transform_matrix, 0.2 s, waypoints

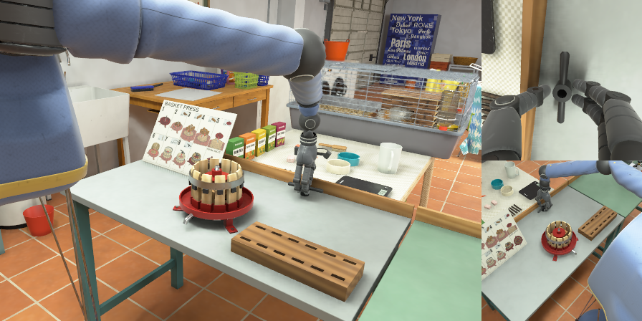R 994 -10 840, 11 5 -99, -90 -42 -12, 39, tips 0 -32 177, 15 30 178, -15 30 178. Base. Camera -22 -906 1415, 58 74 -34, 80 -60 4
matrix: 0.425 -0.898 0.115 0.994 -0.905 -0.422 0.047 -0.010 0.006 -0.124 -0.992 0.840; gripper: 0.039; thumb: 0.000 -0.032 0.177; index: 0.015 0.030 0.178; middle: -0.015 0.030 0.178
base: 0.000 0.000 0.000

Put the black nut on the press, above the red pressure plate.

matrix: 0.424 -0.898 0.115 0.994 -0.905 -0.422 0.047 -0.010 0.006 -0.124 -0.992 0.840; gripper: 0.034; thumb: 0.000 -0.027 0.177; index: 0.015 0.025 0.178; middle: -0.015 0.026 0.178
